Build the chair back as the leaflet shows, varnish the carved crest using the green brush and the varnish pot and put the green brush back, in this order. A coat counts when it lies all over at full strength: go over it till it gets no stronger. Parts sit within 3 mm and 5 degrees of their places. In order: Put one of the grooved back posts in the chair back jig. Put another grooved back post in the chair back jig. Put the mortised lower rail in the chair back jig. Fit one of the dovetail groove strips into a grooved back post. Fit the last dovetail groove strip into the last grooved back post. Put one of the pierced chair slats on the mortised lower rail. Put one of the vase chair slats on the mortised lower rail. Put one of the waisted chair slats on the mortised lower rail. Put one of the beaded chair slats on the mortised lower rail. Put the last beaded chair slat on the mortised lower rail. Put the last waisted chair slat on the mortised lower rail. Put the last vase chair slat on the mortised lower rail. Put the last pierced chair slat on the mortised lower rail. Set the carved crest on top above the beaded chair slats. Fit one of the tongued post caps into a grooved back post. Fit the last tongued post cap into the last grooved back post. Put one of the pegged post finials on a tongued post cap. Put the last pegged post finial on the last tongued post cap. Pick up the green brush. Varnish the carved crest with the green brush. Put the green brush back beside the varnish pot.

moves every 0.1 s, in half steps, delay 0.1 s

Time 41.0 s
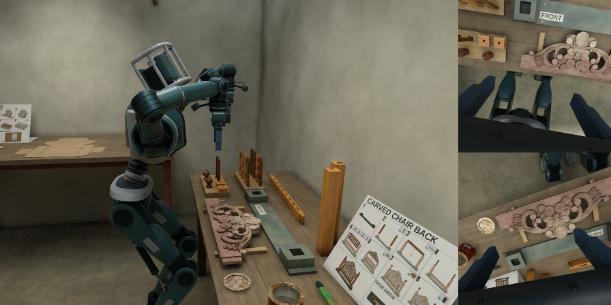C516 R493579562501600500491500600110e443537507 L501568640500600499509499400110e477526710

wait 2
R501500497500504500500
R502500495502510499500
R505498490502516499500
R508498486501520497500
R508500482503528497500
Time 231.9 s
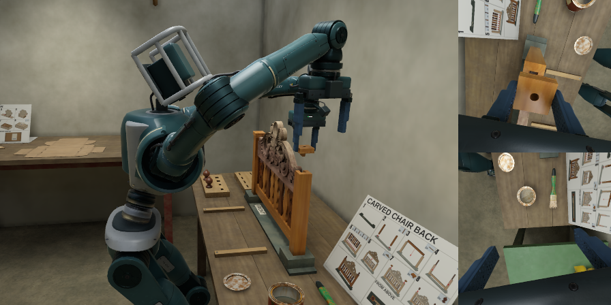C516 R556541450501600500594499534110e499521417 L566572525500600499402500482049e513532577

hold
hold
hold
L500510500
L500522500
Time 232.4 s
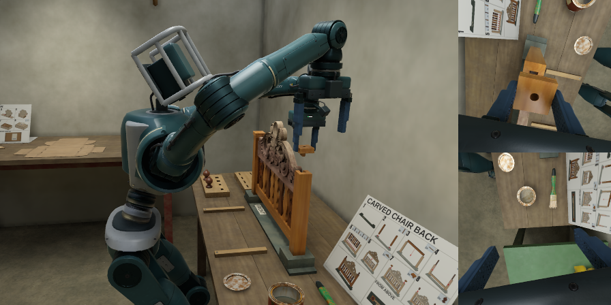C516 R557542450501600500594499534110e499521417 L566573525500600499402500482049e513532577

L502538499
L504548499
L502542499
L500528500
L500514500
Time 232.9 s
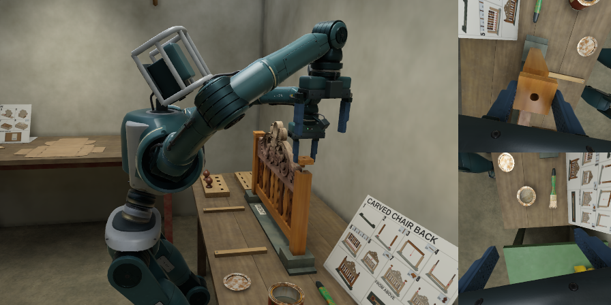C516 R557542450501600500594499534110e499521416 L566583525500600499402500482049e515536579

hold
hold
hold
L500506500
L502514499
L502522499
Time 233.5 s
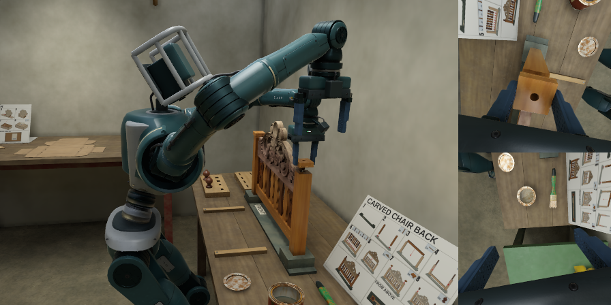C516 R557542450501600500594499534110e499521417 L567585525500600499402500482049e516537580

L502524499
L500522500
L500518500
L500510500
L500504500
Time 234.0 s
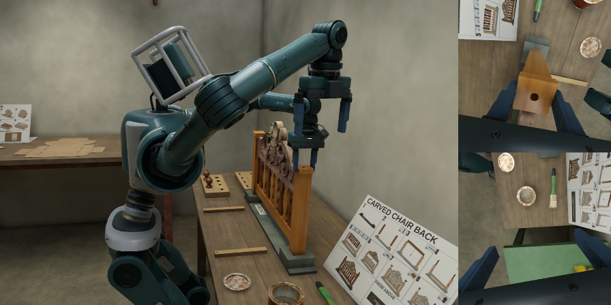C516 R557542450501600500594499534110e499521417 L567590525500600499402500482049e517539581

hold
hold
L500502500500500500513
hold
hold
hold
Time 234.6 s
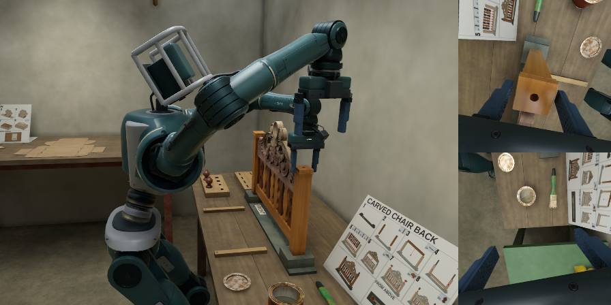C516 R557542450501600500594499534110e499521417 L567591525500600500402500482062e517539581

L500492500
L500476500
L498466501500500500494
L495464504500502500500
L479470519500506500500
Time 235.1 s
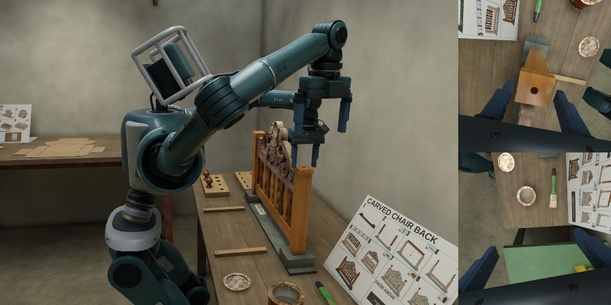C516 R557542450501600500594499534110e499521417 L567585525500600499402500482056e516538580

L458478540500514500500
L437488563500522500500
L422498580500530500500
L418508592501534502500
L420518598501534502500
